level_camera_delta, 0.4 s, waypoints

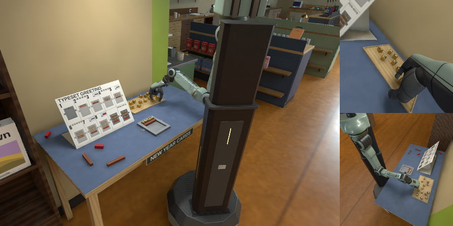R -77 773 1496, -3 100 0, -94 -3 34, 25, tips 19 25 149, 20 87 150, 7 52 89, -13 49 79. Base. Camera 835, 2 51 86, 100 -4 0

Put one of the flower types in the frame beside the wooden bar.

R508501591502547500488t500510499i501489499m501500499r500500499 B500500500
